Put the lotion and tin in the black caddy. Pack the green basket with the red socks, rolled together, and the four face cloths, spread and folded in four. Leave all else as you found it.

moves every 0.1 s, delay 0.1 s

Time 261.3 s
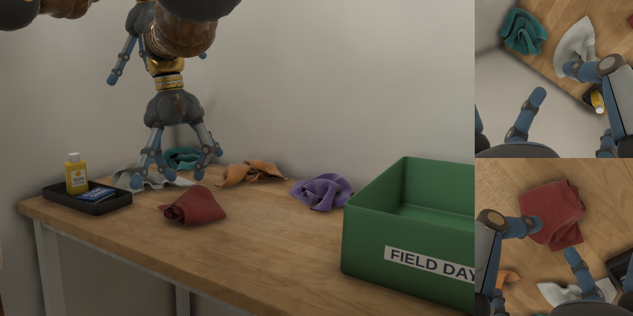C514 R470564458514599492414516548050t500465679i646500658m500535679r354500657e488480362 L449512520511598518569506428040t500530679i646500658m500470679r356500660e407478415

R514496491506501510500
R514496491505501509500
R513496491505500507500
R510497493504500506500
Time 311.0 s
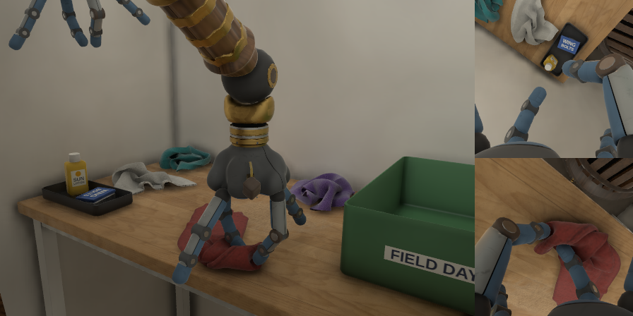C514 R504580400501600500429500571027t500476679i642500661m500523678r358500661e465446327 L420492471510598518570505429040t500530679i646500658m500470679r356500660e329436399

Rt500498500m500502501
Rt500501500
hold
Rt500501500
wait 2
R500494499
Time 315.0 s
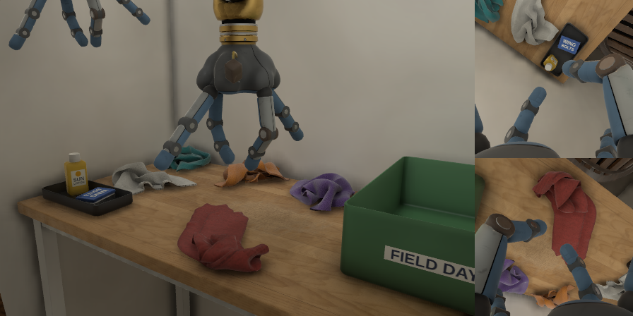C514 R500543411501600501434500575035t500473679i646500658m500527679r354500658e459444319 L420492471511598518570505428040t500530679i646500658m500470679r356500660e347442380

Le513502490
Le513502491
Le512501491
Le511501492
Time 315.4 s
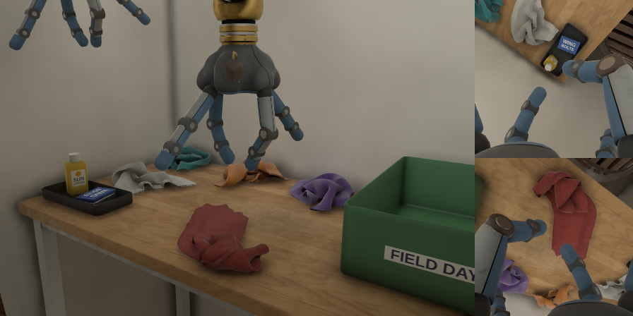C514 R500543411501600501434500575035t500473679i646500658m500527679r354500658e459444319 L420492471511598518570505429040t500530679i646500658m500470679r356500660e353442376

hold
hold
hold
R499499500500501500500t500501500m500499500
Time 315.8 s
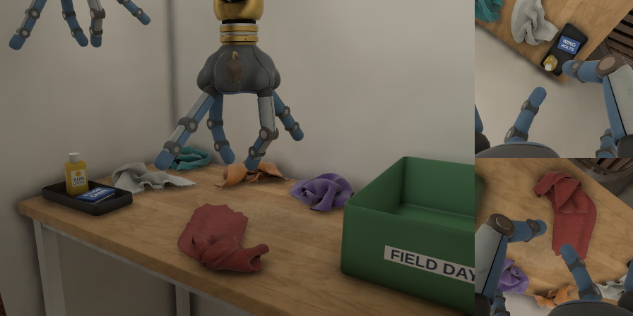C514 R500543411501600501434500575035t500473679i646500658m500527679r354500658e459444319 L420492471510598518570506429040t500530679i646500658m500470679r356500660e355443374

R499499502500503500500t500502499m500497499
R500500505500505500500t500506497i497500502m500491496r504500503
R499500510500508500500t500502499i499500500m500498499r501500500
R498500513500511500500t500504498i497500502m500494497r503500502
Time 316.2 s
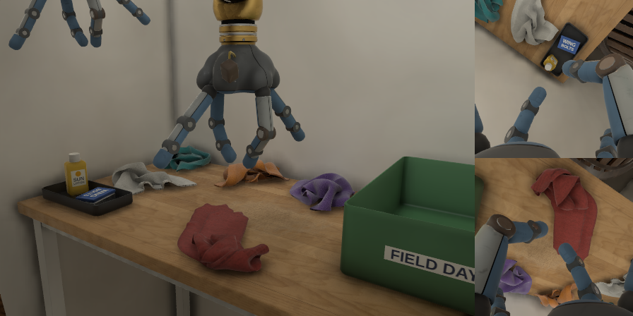C514 R500543413501600500439500579026t500477677i644500659m500522677r357500660e459445320 L420492471510598518570505429040t500530679i646500658m500470679r356500660e355443374

R498499515500513500500t500507497i494500505m500490495r506500505
R498499517500515501500t500508496i493500506m500489494r507500506
R498499518500515501500t500505498i492500506m500493497r508500506
R498499517501515500500t500493504i507500494m500511506r493500494
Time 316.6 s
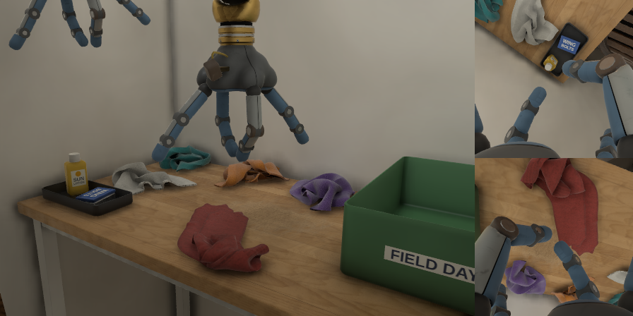C514 R499543421500600500458500591009t500484674i638500664m500513672r362500664e462446326 L420492471510598518570505429040t500530679i646500658m500470679r356500660e355443374

R498499517501515500500t500491505i509500493
R498499517500514500500
R499499518500514500500
R498500518501515500500
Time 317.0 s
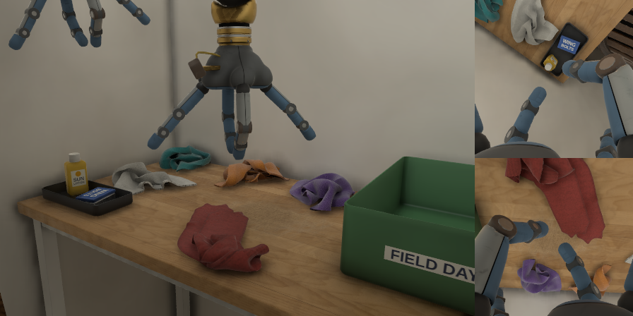C514 R498543429501600500480501598029t500476679i646500658m500524678r355500658e467447332 L420492471510598518570505429040t500530679i646500658m500470679r356500660e355443374

R498500517501515500500
R498499517501514501500
R498499516501513501500
R499499514500512500500
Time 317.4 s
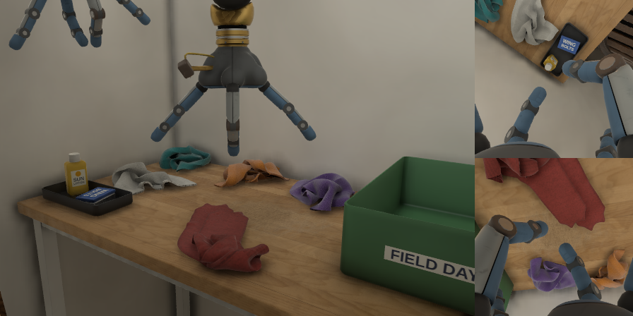C514 R497543436501600500500500600030t500475679i646500658m500524679r355500658e473448338 L420492471510598518570505429040t500530679i646500658m500470679r356500660e355443374

R499499510500509500500
R499499507501506501500
R499499503501503501500
hold
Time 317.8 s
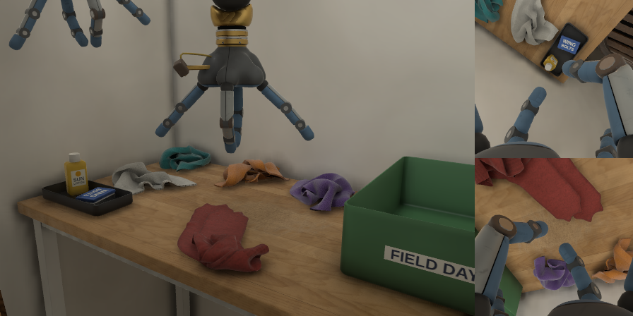C514 R497543442500600500516500599030t500475679i646500658m500525679r355500658e477448342 L420493471510598518570505429040t500530679i646500658m500470679r356500660e355443374

hold
hold
R500500499
R500504499e499504501 L500503499e502504499
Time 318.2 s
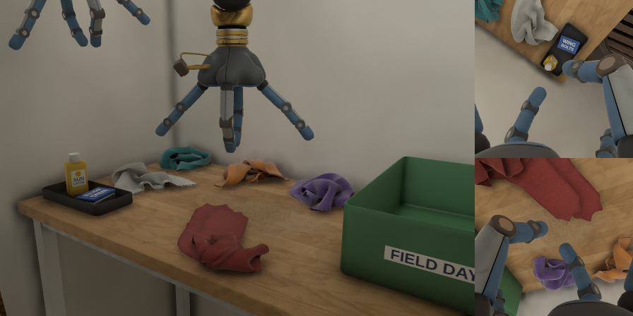C514 R497542442500600500516500599030t500475679i646500658m500525679r355500658e478448342 L420492471510598518570505429040t500530679i646500658m500470679r356500660e355443374

R500510499e499510501 L500510499e502511499
R500516499e500517501 L500517499e501517500
R500522499e502520501 L500522499e500520500
R500525499e502520502 L500525499e500520499
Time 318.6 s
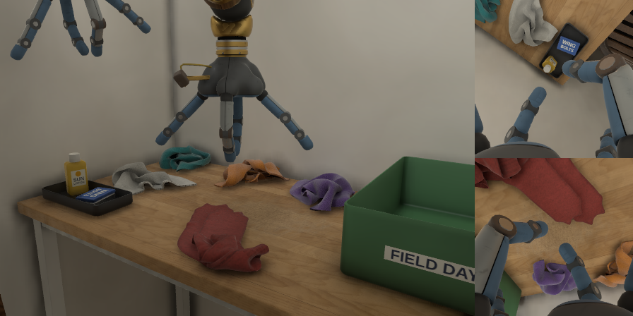C514 R497549442500600500516500599030t500475679i646500658m500525679r355500658e477452342 L420499471510598518570505429040t500530679i646500658m500470679r356500660e356447374

R500522499e501520501 L500522499e500519499
R501519499e501520500 L499518499e500519500
R500518499e500520500 L499517498e500520500
R499517499e500520500 L500518498e500520500
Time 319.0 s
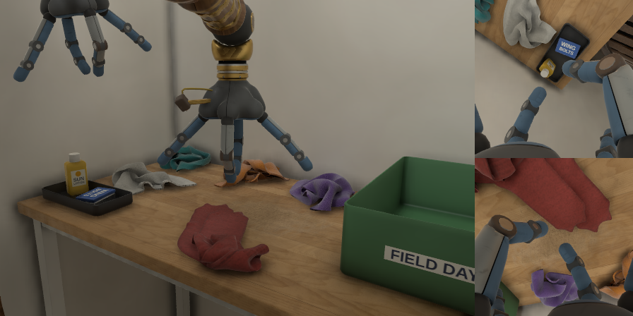C514 R497559442500600500516500599030t500475679i646500658m500525679r355500658e478461343 L420508471510598518570505429040t500530679i646500658m500470679r356500660e356456373

R499518498e501520500 L500519499e500520501
R500519499e501520501 L500519499e501520501
R500520500e501520501 L500519499e501520500
R501518499e500520501 L500518499e501520501
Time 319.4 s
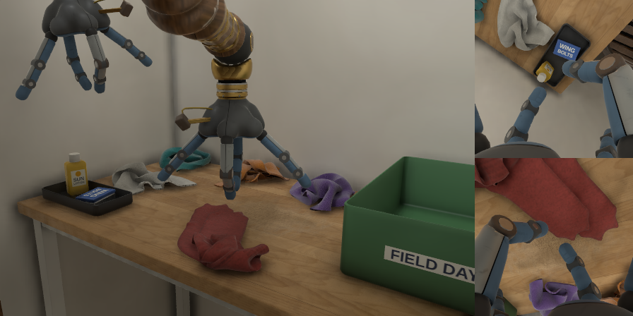C514 R497567442500600500516500599030t500475679i646500658m500525679r355500658e478470343 L420517471510598518570505429040t500530679i646500658m500470679r356500660e356464373

R500514499e499520499 L500514499e501520501
R500507499e499514499 L500507499e501515502
hold
hold
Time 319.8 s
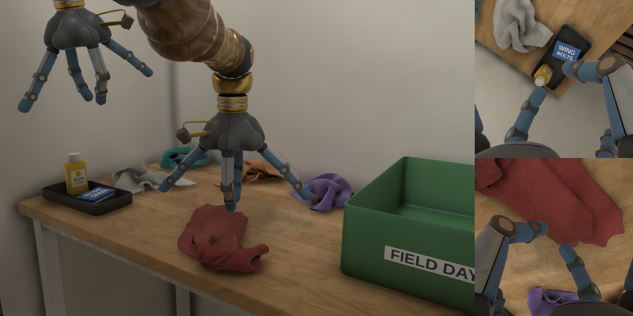C514 R497572442500600501516499599030t500475679i646500658m500525679r355500658e477478342 L420522471511598518570505429040t500530679i646500658m500470679r356500660e356473373

hold
hold
hold
R500501500
R500503502
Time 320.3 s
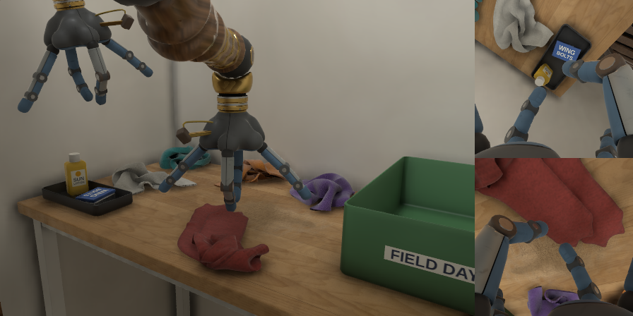C514 R497572442500600500516500599030t500475679i646500658m500525679r355500658e477478342 L420522471510598518570505429040t500530679i646500658m500470679r356500660e356473374

R500505505
R500507507
R500508508500500500500
R500508509
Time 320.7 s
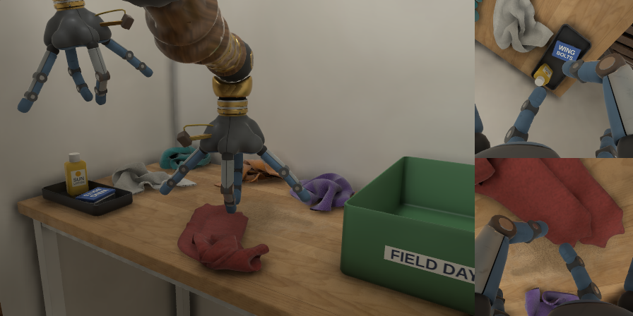C514 R497575444500600500516500599030t500475679i646500658m500525679r355500658e480478345 L420522471510598518570505429040t500530679i646500658m500470679r356500660e356473374

R500509508
R501509507
R501509504
R500509501
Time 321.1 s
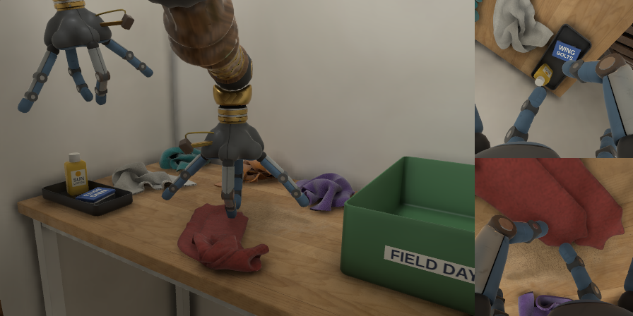C514 R497579449501600500516500599030t500475679i646500658m500525679r355500658e485477350 L420523471510598518570505429040t500530679i646500658m500470679r356500660e356473374

R499507500
R500505499
hold
hold
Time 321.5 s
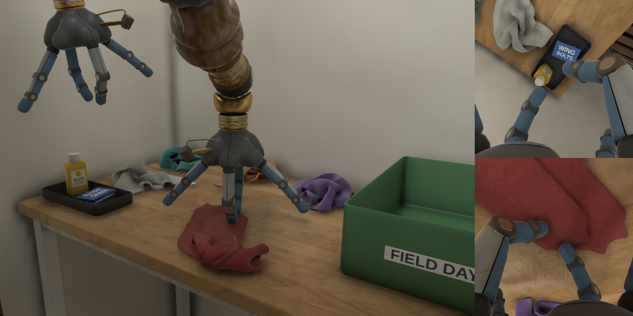C514 R497582449500600500516500599030t500475679i646500658m500525679r355500658e487477351 L420523471510598518570505429040t500530679i646500658m500470679r356500660e356473374

hold
R500501498t500502501m500498501
R500501497t500504500m500496500
R499501497500501500500t500504500m500495500
R499501496t500505500m500495500
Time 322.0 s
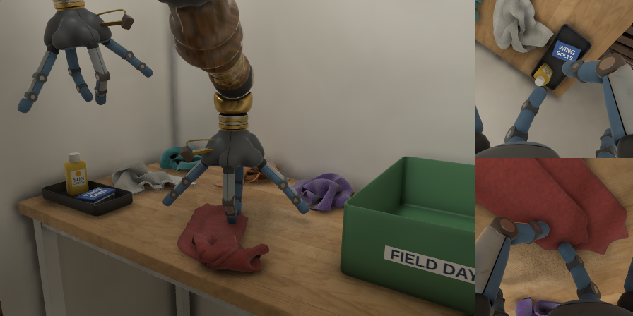C514 R497582449500600500516500599025t500478679i646500658m500523679r355500658e487477351 L420523471510598518570505429040t500530679i646500658m500470679r356500660e356473374

Rm500496500
R499501496t500504500m500496500
R499501496t500504500m500495500
R499501496t500504500
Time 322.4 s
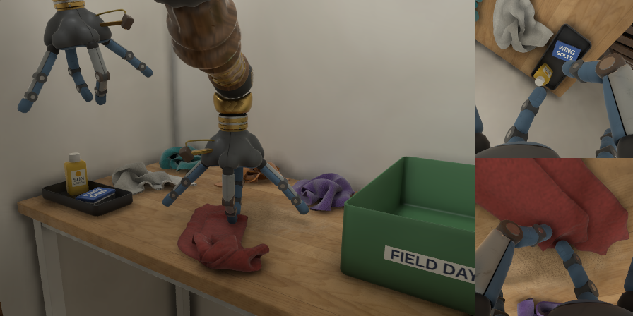C514 R497583448500600500516500599014t500484678i646500658m500517679r355500658e486477350 L420523471510598518570505429040t500530679i646500658m500470679r356500660e356473374

R499501496t500504500m500496500
R500501496t500504500m500496500
R500501496t500504500m500496500
R499501496t500504500m500496500
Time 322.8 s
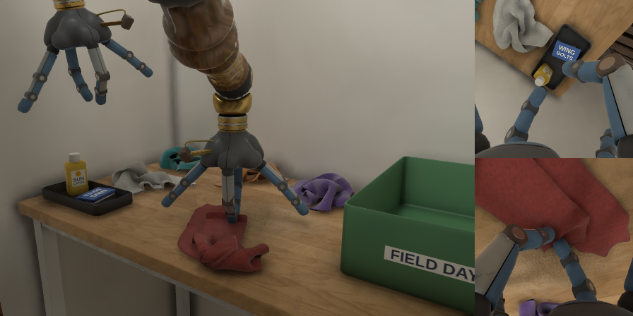C514 R497583447500600500516500599003t500489678i646500658m500512678r355500658e485477349 L420523471510598518570505429040t500530679i646500658m500470679r356500660e356473374

Rt500504500m500495500
Rt500505500m500500499
Rt500505497m500492496
Rt500514491i496500504m500479487r504500503
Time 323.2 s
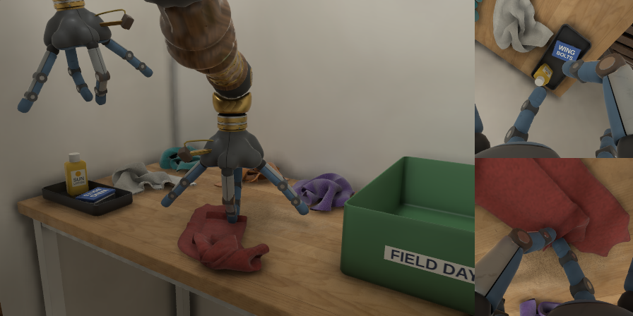C514 R497582446500600500516500599000t500491680i646500658m500511680r355500658e484478349 L420523471510598518570505429040t500530679i646500658m500470679r356500660e356473374

Rt500521485i493500506m500467477r506500505
R500502498t500525483i492500506m500464474r508500506
R500501498i492500506r508500506
R500499498i492500506r508500506
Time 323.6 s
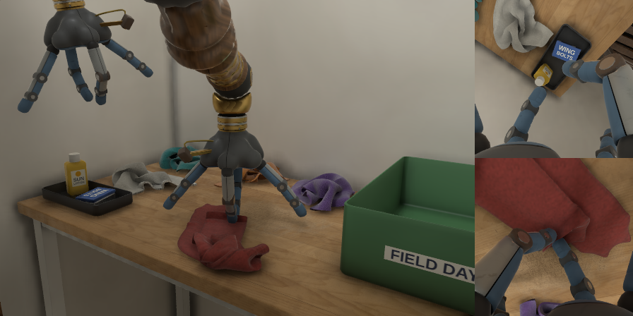C514 R497582446500600500516500599000t500492679i639500663m500510679r360500662e484478349 L420523471510598518570505429040t500530679i646500658m500470679r356500660e356473374

R500496498i492500505r508500505
R500491498i492500505r508500505
R500487498i492500505r508500505
R499485499i492500505r507500504
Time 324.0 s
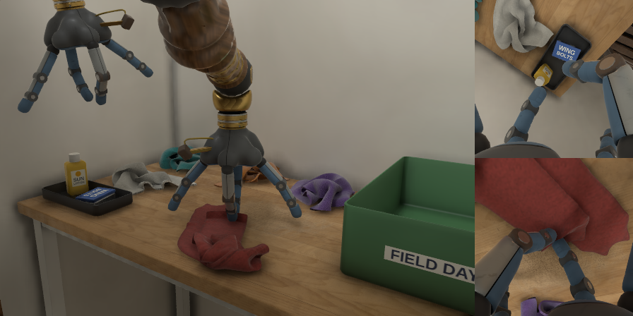C514 R497581446500600500516500599000t500492679i631500669m500510679r369500668e483478348 L420523471510598518570505429040t500530679i646500658m500470679r356500660e356473374

R499485500i491500505r507500504
R498487503r506500504
R496490505i496500502r505500503
R493495508i497500501r506500503
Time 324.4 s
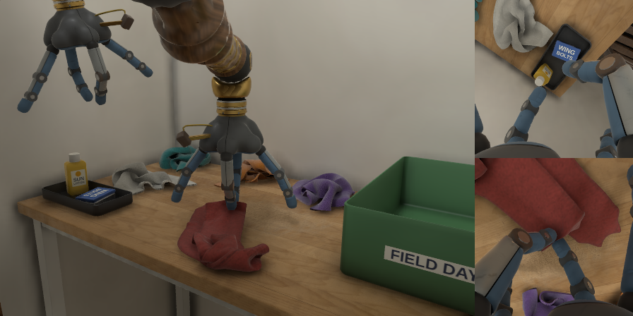C514 R496574446500600500516500599000t500492679i620500675m500510679r378500674e482478346 L420522471510598518570505429040t500530679i646500658m500470679r356500660e356473374

R491498511i497500501
R490499512i497500501
R490499512
R489500511
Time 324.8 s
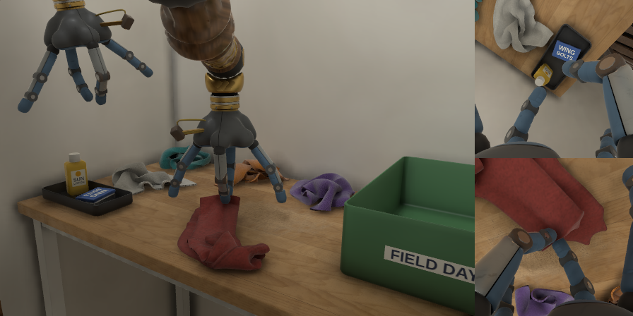C514 R493573451501600500517500599000t500492679i616500677m500510679r384500677e485477351 L420523471510598518570505429040t500530679i646500658m500470679r356500660e356473374

R490500512
R491502510
R494504507
R497508503
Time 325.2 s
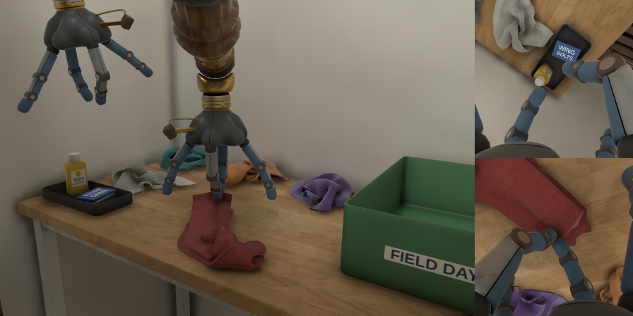C514 R488574457501600500517500599000t500492679i616500677m500510679r384500677e489476356 L420523471510598518570505429040t500530679i646500658m500470679r356500660e356473374

R500511500
R501513497
R501512497
R501509498
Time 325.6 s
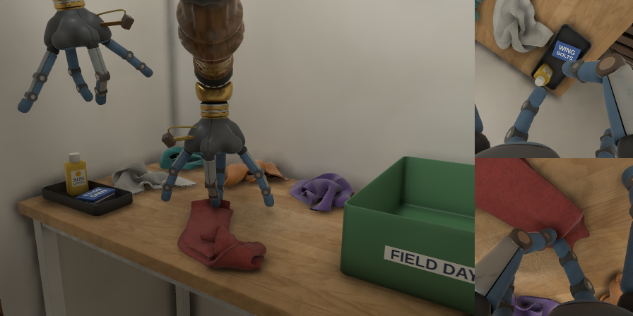C514 R488579457500600499517500599000t500492679i616500677m500510679r384500677e491476359 L420523471510598518570505429040t500530679i646500658m500470679r356500660e356473374

R501506498
R500503498
R500501499
hold
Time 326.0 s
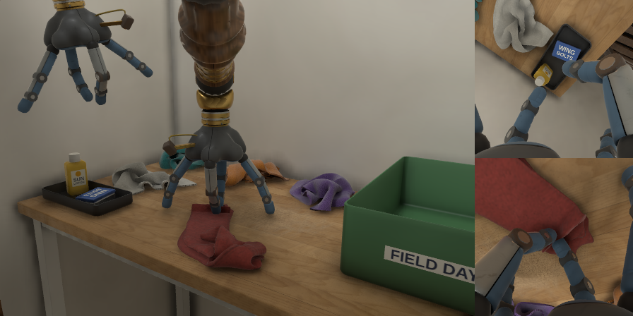C514 R488582457500600500516500599000t500492679i616500677m500510679r384500677e491476359 L420523471510598518570505429040t500530679i646500658m500470679r356500660e356473374

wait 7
R500500500t500524484m500465475
R501500501t500515489i508500496m500476483r493500497
R501500502t500495497i517500491m500498494r483500491
Rt500485499i523500487m500514499r478500487
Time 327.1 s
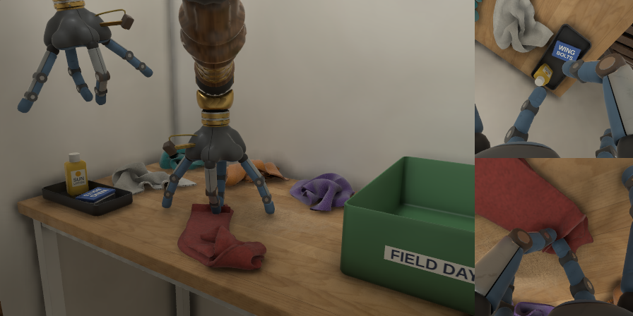C514 R488582457500600500516500599000t500491679i617500676m500510679r383500676e492475360 L420523471510598518570505429040t500530679i646500658m500470679r356500660e356473374

R500500501t500483501i522500485m500517501r481500487
R500500501t500486502i514500489m500517503r485500489
R500499501m500507502
R500499501m500503501
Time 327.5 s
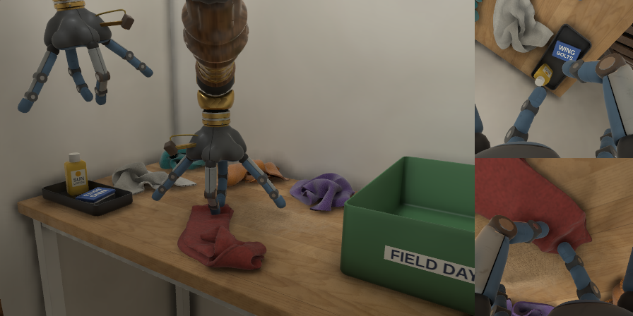C514 R488582459500600500517500599026t500477678i642500662m500522678r361500663e492475361 L420523471510598518570505429040t500530679i646500658m500470679r356500660e356473374

R500500502i504500496
R501500502
R501500502
Rt500502499i503500497m500497499r501500500
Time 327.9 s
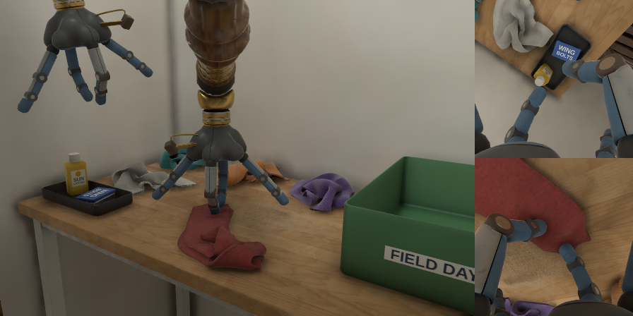C514 R488582460500600500516500599034t500472679i643500661m500526679r354500658e493475362 L420523471510598518570505429040t500530679i646500658m500470679r356500660e356473374

R500500500t500505498i499500500m500492497r506500505
Rt500506497i495500504m500491496r508500506
Ri493500505r508500506
Rt500502500i495500503m500498499r508500506
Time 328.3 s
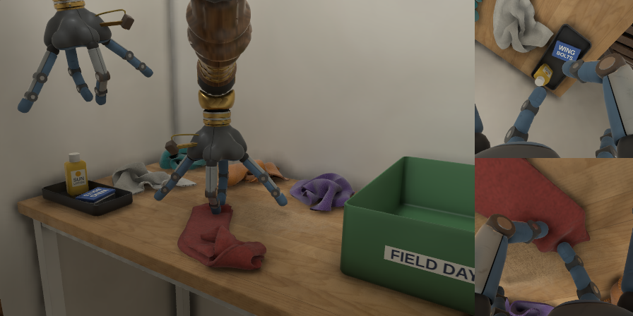C514 R488582460500600500516500599023t500477677i638500665m500519676r359500662e494474363 L420523471510598518570505429040t500530679i646500658m500470679r356500660e356473374

Rt500499501i499500500m500502501r508500505
R500498499i505500497m500503502r506500504
R498493499t500498501i508500494m500503502r505500503
R496487499i510500493m500503502r499500500
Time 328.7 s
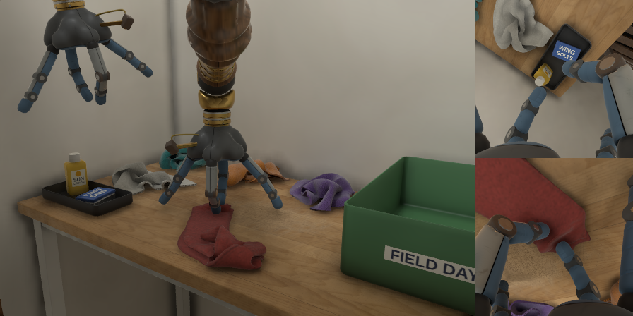C514 R488582460500600500516500599021t500478677i628500672m500518676r368500668e493475363 L420523471510598518570505429040t500530679i646500658m500470679r356500660e356473374

R495485500t500497502i517500486m500506502r484500489
R496485500
R496485500i509500492m500504501
R496486500i505500496
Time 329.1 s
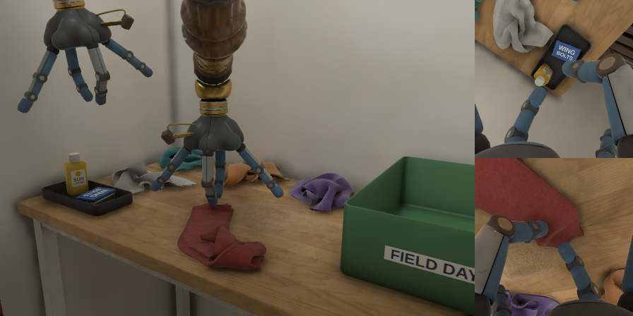C514 R487576461500600500516500599030t500475679i642500661m500524678r357500660e492475361 L420523471510598518570505429040t500530679i646500658m500470679r356500660e356473374

R497492500i504500496r498500498
R499497499i503500497
Ri501500499
hold
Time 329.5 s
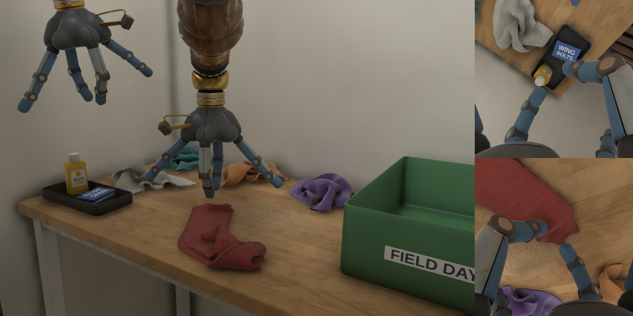C514 R485572461500600500516500599032t500474679i646500657m500526679r356500659e491475360 L420523471510598518570505429040t500530679i646500658m500470679r356500660e356473374

Rr497500497
R500502500
R500504501499500500500
R501507501498500500500
R501510502498499501500
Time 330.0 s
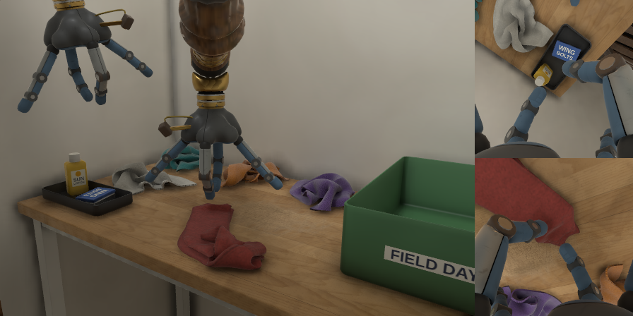C514 R485573461500600499517501599032t500474679i646500657m500526679r356500660e492475362 L420523471510598518570505429040t500530679i646500658m500470679r356500660e356473374

R501511503498500501500
R501511502498500501500
R500511501498500500500
R500510500499500500500
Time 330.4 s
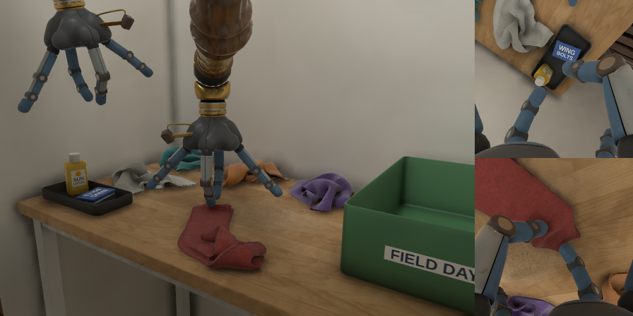C514 R486579463499600495516505599032t500474679i646500657m500526679r356500660e495473368 L420523471510598518570505429040t500530679i646500658m500470679r356500660e356473374

R500508500
R500506498
hold
R500501498
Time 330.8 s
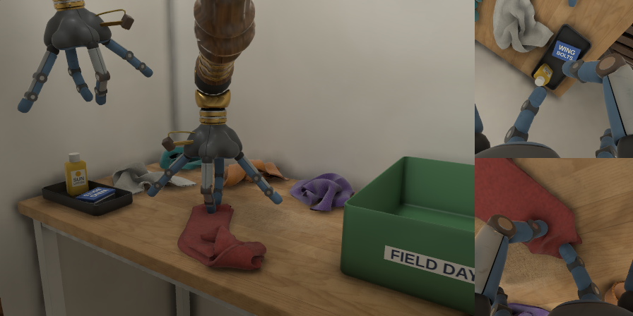C514 R486582463500600494516506599031t500474679i646500657m500525678r356500660e496472371 L420523471510598518570505429040t500530679i646500658m500470679r356500660e356473373

hold
Rm500501501
Rt500503500m500499501r498500498
R500501498t500505500m500496501
R500501496t500505500
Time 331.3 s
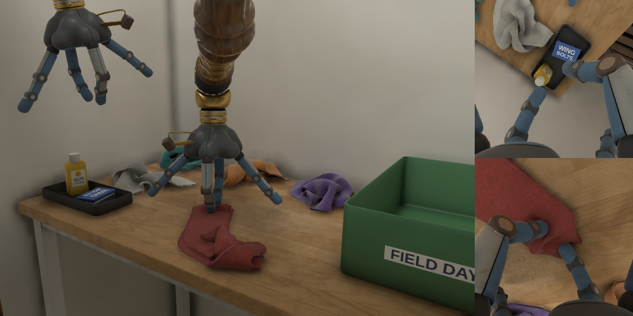C514 R486582463499600494516506599030t500475679i646500657m500525678r357500660e496472371 L420523471510598518570505429040t500530679i646500658m500470679r356500660e356473374

R499501495t500505500m500495500
R499501496t500505500m500495500
R500501496t500505500m500495500
R500501496t500505500m500495500
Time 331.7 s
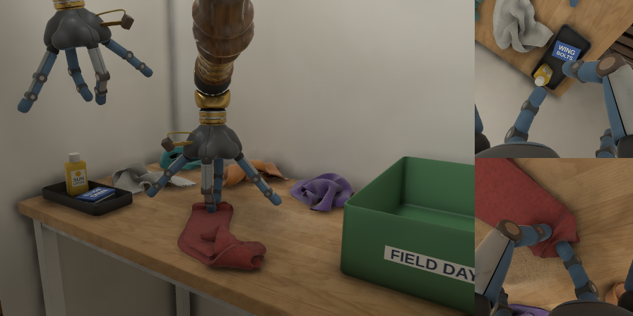C514 R486582462499600494516506599016t500483679i646500657m500518679r358500661e496472370 L420523471510598518570505429040t500530679i646500658m500470679r356500660e356473374

R500501496t500505500m500495500
R500502496t500505500m500495500
R499502496t500505500m500495500
R499502496t500499500m500494500
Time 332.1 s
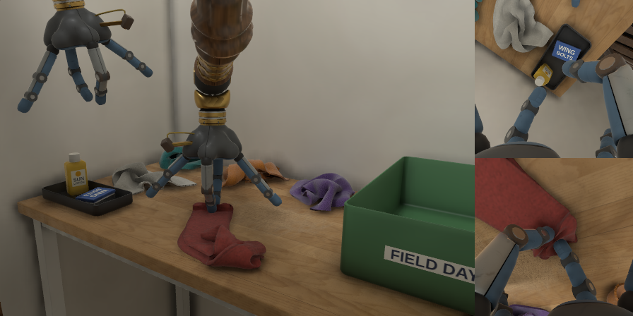C514 R485582461499600494516506599006t500488679i646500657m499513680r358500661e495473369 L420523471510598518570505429040t500530679i646500658m500470679r356500660e356473374

R500502495t500504497i499500501m501493496
Rt500514492i495500505m501480488r500500499
R500503496t500523486i493500506m501470478r503500503
Rt500525484i492500506m501466475r506500505
